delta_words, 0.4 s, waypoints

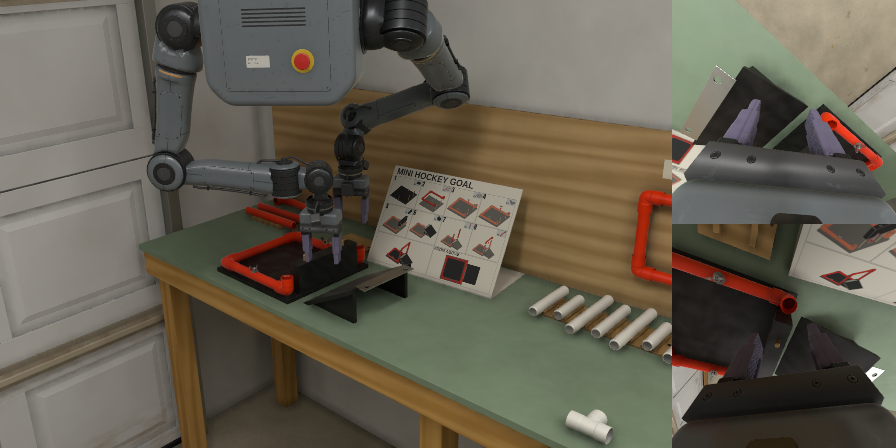R 17 707 1902, 0 100 0, 96 0 -28, 64. L -61 707 1629, 0 100 0, -96 0 28, 64. Base. Camera 873, -1 36 93, 100 4 0

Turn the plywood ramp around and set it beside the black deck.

R right 0 L right 1 tipaway 0 B501513365
